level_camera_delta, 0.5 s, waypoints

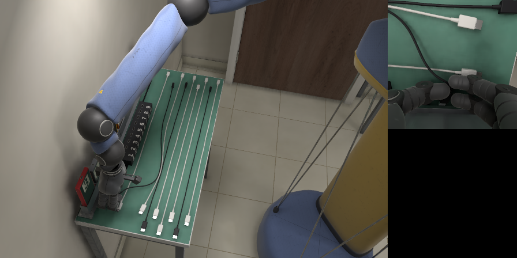R -209 1077 544, -8 100 1, -23 -1 -97, 0, tips 0 -15 157, 15 4 159, -15 9 159. Base. Camera 1889, 3 79 61, 100 -4 0

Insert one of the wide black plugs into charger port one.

R506498497500492495500t500504499i500497499m500498499 B500500500
